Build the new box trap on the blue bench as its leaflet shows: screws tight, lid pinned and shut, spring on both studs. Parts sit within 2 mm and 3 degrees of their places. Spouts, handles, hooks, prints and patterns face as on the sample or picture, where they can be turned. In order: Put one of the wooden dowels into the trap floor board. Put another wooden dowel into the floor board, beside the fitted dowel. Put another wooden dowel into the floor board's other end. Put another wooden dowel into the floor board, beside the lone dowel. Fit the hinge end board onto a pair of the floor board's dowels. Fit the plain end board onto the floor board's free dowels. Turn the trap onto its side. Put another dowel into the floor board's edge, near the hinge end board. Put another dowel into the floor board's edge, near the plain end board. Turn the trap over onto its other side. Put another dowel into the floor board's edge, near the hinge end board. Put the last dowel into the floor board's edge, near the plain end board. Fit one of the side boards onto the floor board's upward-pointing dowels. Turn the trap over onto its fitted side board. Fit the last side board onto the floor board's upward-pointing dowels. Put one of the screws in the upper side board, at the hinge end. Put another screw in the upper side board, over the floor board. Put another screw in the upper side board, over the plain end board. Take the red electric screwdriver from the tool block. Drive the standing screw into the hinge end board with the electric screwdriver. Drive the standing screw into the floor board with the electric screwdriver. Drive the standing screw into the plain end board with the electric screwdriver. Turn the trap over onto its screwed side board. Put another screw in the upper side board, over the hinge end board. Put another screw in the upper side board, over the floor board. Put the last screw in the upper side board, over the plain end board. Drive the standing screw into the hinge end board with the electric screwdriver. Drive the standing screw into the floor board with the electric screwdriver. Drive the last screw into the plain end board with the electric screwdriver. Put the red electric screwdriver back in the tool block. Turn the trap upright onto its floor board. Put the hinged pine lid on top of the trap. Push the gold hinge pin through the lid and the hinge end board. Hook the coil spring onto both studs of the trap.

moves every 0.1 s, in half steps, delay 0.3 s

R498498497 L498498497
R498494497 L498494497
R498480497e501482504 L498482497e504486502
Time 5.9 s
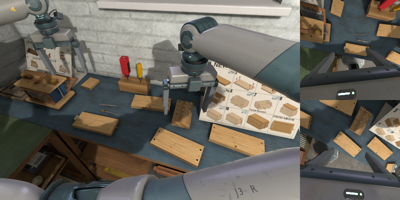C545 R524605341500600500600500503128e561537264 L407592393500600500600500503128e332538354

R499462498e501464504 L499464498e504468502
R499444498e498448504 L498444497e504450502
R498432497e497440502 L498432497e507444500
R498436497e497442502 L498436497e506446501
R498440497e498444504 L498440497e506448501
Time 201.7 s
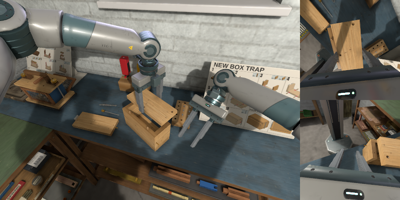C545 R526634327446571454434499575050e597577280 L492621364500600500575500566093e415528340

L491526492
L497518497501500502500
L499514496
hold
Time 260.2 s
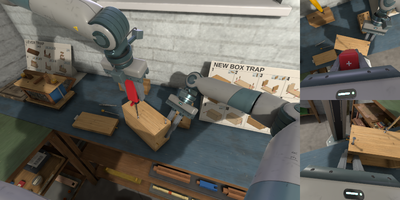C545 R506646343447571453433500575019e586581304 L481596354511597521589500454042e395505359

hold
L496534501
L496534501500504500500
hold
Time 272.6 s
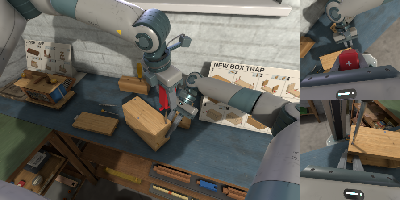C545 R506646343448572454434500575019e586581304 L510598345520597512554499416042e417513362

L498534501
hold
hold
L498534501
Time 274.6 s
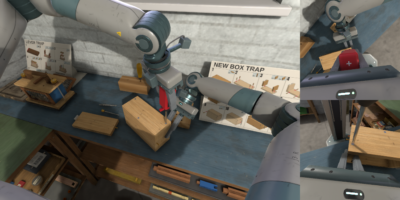C545 R506646343448572454434500575019e586581304 L510598345520597512554499416042e417513362

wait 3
L500520500
L500502500
L498474501
L496444499
L484432501e475470489
L464444506e462474494
L434470516e434490505
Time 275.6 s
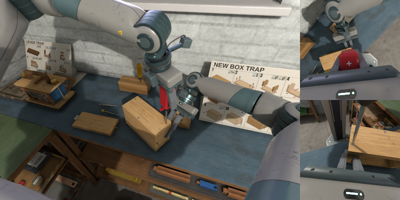C545 R506646343448571453434500575019e586581304 L510597346520597511552499415042e417514362

R497494497 L405488530e404504516
R497482499 L373496543e372514520
R497466499 L352498548e352522518
R497442499501500497500 L341498549e337526511
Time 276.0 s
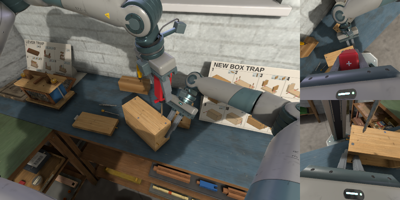C545 R506646343448571453434500575019e586581304 L504589347521597512552500415042e411509361

R498418501508500491500 L337500549e334534501
R503388503517502475500 L338500551e332540491
R510366505523504456500 L338500551e335546480
R511354509530506444500 L338498551e337552468
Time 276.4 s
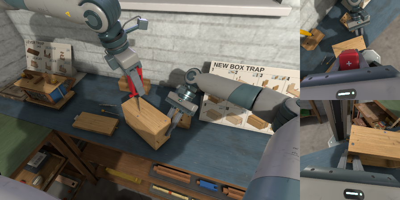C545 R506641343450572452433504575019e586578305 L480589356521597512552499415042e386511363

R509354508532506439500 L338498551e343558460
R498372511531506443500 L338500551e351564451
R482396515531506447500 L340500552e361564444
R456432521532506451500 L350500549e375564441
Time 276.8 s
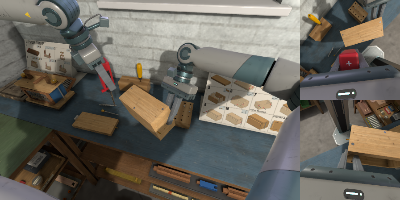C545 R508620344473589463438513577019e585557306 L453589365521597512552499415042e357518360

R436460528533506453500 L365500545e397558444
R430494530535506454500 L397498533e426544455
R436520528536506456500 L429498522
R458556520540506455500 L463498510
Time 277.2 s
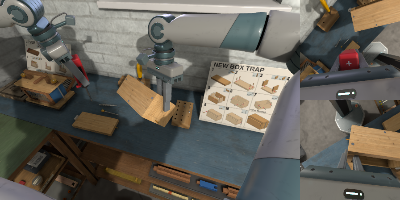C545 R505605347505598480447520583019e574533311 L427589373521597511552499414042e332529351

R482584515542506454500 L486496503
R499614511546506449500e365522562
R510630509550504447500e347548566 L501496497
R509628508547502452500e348566562
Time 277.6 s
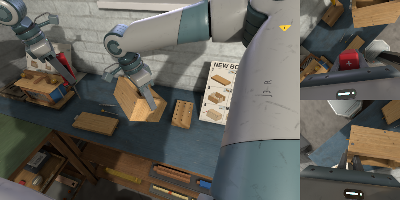C545 R495610351533594498457517589019e551523321 L415589378521597512552499415042e321535344

R508614506540500461500
R504590501526500478500
R506570498516500490500
R505548496
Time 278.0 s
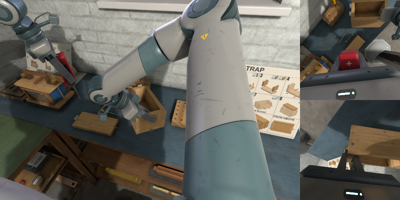C545 R496629353559579517464507593019e526528331 L415589378520597512552499415042e321535344

R503530497
R501514497
hold
hold
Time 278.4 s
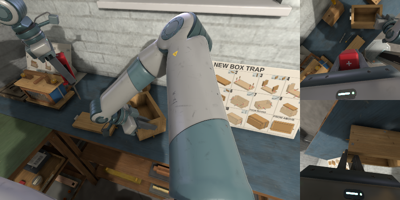C545 R497643354567570525464501593019e516539336 L415589378521597512552499415042e321535344

hold
hold
hold
hold
L503496497
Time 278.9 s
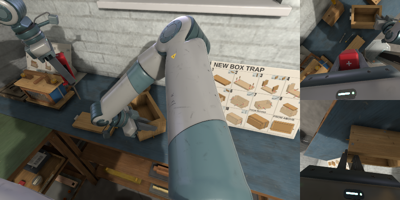C545 R496644354567570526464499593019e515541337 L415589378521597512552499415042e321535344

L505496496
hold
hold
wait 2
R501502497497500499531
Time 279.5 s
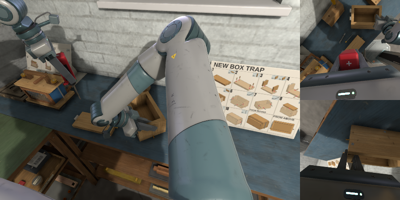C545 R497645354567570526464499593019e515541337 L415589378521597512552499415042e321535344

hold
hold
hold
hold
hold
